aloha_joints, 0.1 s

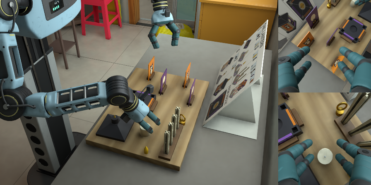R joints 10 26 -23 102 -135 75 -125, 474 -130 78, 25 43 -87, 87 -50 0, 49, tips 19 -33 131, 19 33 131, -19 32 131, -19 -32 131. L joints 8 59 -17 126 -112 72 -106, 430 202 198, 29 -41 -86, -82 -57 0, 60, tips 19 38 131, 19 -38 131, -19 -38 131, -19 38 131. Torso joints 758. Base. Camera 736 -826 798, -30 72 -62, 93 36 -3
[0.137, 1.024, -0.304, 2.196, -1.956, 1.263, -1.845, 0.54, 0.019, 0.038, 0.131, 0.019, -0.038, 0.131, -0.019, -0.038, 0.131, -0.019, 0.038, 0.131, 0.167, 0.452, -0.396, 1.780, -2.361, 1.308, -2.181, 0.44, 0.019, -0.033, 0.131, 0.019, 0.033, 0.131, -0.019, 0.032, 0.131, -0.019, -0.032, 0.131, 0.758, 0.000, 0.000, 0.000]

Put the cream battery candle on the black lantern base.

[0.138, 1.024, -0.304, 2.196, -1.956, 1.264, -1.845, 0.54, 0.019, 0.038, 0.131, 0.019, -0.039, 0.131, -0.019, -0.039, 0.131, -0.019, 0.039, 0.131, 0.167, 0.447, -0.404, 1.757, -2.366, 1.288, -2.192, 0.44, 0.019, -0.033, 0.131, 0.019, 0.033, 0.131, -0.019, 0.033, 0.131, -0.019, -0.032, 0.131, 0.758, 0.000, 0.000, 0.000]
